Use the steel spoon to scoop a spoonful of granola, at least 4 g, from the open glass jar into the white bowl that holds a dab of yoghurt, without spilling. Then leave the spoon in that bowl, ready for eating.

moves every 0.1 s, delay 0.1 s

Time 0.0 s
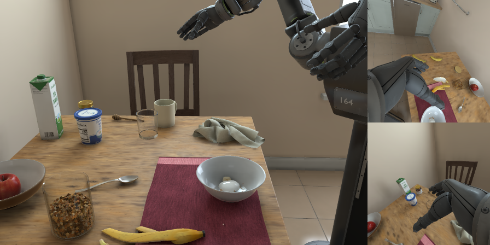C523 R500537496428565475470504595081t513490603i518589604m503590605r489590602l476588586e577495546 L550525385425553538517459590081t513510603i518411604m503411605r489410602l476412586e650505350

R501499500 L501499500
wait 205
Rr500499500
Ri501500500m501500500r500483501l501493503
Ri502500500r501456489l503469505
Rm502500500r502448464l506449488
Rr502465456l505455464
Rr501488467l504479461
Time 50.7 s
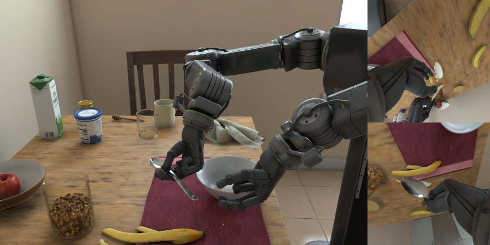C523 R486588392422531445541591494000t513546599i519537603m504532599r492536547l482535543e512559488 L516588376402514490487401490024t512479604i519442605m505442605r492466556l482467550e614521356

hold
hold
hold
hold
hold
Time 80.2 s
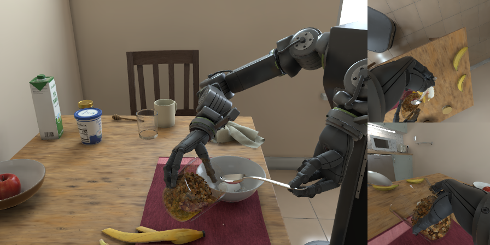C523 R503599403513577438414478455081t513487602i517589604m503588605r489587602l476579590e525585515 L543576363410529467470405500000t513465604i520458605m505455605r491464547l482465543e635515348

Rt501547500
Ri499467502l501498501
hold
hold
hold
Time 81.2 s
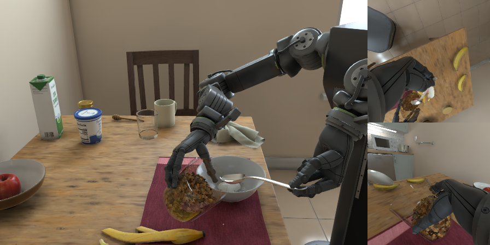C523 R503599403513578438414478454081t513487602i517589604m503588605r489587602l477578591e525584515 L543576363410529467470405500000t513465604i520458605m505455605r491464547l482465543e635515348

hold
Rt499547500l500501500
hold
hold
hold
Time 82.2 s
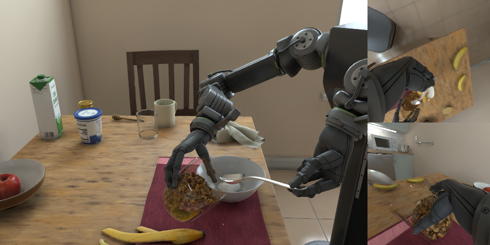C523 R503599403513578438414478454081t512487602i517589604m503588605r489587602l476578591e525584515 L543576363410529467470405500000t513465604i520458605m505455605r491464547l482465543e635515348

L494504506498500498500
L489507509496501496500e477497512
L484511513494502495500
L482512515493502494500
L481513516493502494500
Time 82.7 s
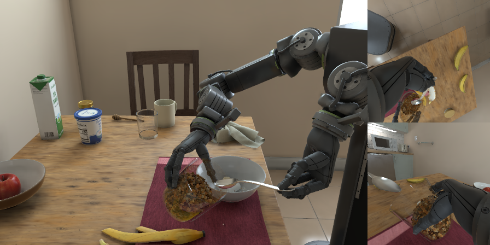C523 R503599403513578438414478454081t512487602i517589604m503588605r489587602l476578591e525584515 L538579366411532467465406505000t513465604i520458605m505455605r491464547l482465543e629514351

L482513515493502494500
L485512514495501495500
L488511512
L491509511498500498500
L493508509e487512504
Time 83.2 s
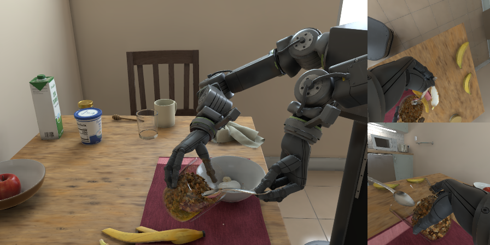C523 R503599403513578438414478454081t512487602i517589604m503588605r489587602l476578591e525584515 L531585371413536465458410512000t513465604i520458605m505455605r491464547l482465543e616516358

L494508508e489515501
L494508508e490517500
L494508509
Rt501546500l501500500 L494508508
L495508509
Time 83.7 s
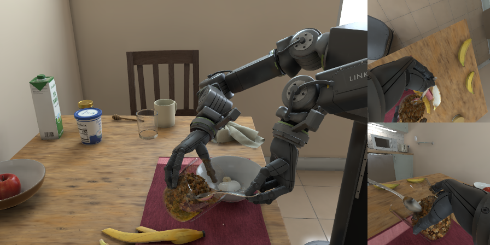C523 R503599403513578438414478454081t512487602i517589604m503588605r489587602l476578591e525585515 L528588375414536465457411513000t513465604i520458605m505455605r491464547l482465543e611521359

L495508509
L495507508
Rm500479500l500498501 L494508508501501501500
L495508508503501503500
L496509507505500505500i493525484
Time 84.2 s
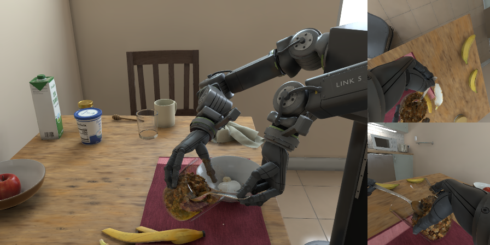C523 R503599403513578438414478454081t512487602i517589604m503588605r489587602l477578591e525585515 L525592378413536466458410513000t513465604i520458605m505456605r491464547l482465543e607524361

Rl500499500 L497509505508500507500
L498510504510500509500
L500509502512500511500
Ri500466502l500502499 L502509501513500512500
L505508498514500513500
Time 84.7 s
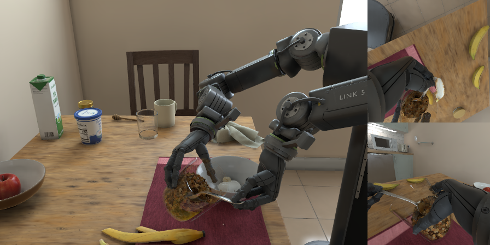C523 R503599403513578438414478454081t512487602i517589604m502588605r489586602l477577591e525585515 L523596380410530469468405501000t513465604i520458605m505456605r491464547l482465543e608529358

L507507495514501513500
L508505493513501512500
L509503492511500510500
L509501492509500508500i493523486
L509498492507500506500
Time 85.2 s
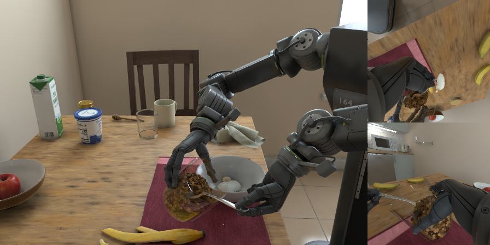C523 R503599403513578438414478454081t512487602i517589604m502588605r489586602l477577591e525585515 L525598378405519474484403484000t512466604i519459605m505456605r491464547l482465543e616536350

L510497491506500505500
L510496491505500505500
L510495491504500505500
L510495490503500504500
L510494491503500503500
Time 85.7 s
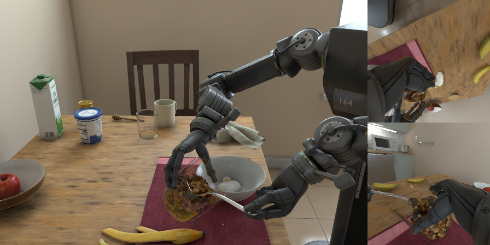C523 R503599403513578438414478454081t512487602i517589604m502588605r489586602l477578591e525585515 L528597374404514475492403477000t512466604i520460605m505456604r491464547l482465543e624539345

L509493491
L509491491
L509491492501500501500
L509492492
L508493493501500501500
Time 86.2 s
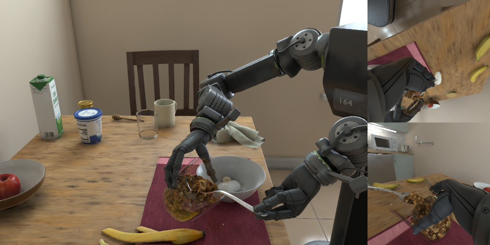C523 R503599403513578438414478454081t512487602i517589604m502588605r489586602l477578591e525585515 L531594371404513476494404474000t512466604i520460605m505456604r491464547l482465543e630539342

Rt499546500i501466502m502479500l499501500 L506495495501500501500
L504496497
hold
Rl500498501 Lt510463476i493522486
hold
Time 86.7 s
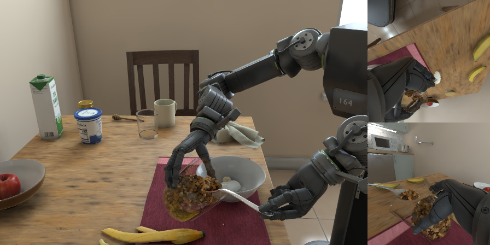C523 R503599403513578438414478454081t511487602i518589604m504588605r489587602l476579590e525585515 L533593369404512476494404473000t512466604i520460605m505456604r491464547l482465543e633538341

L502499500
hold
Rt501546500l501499500
hold
hold
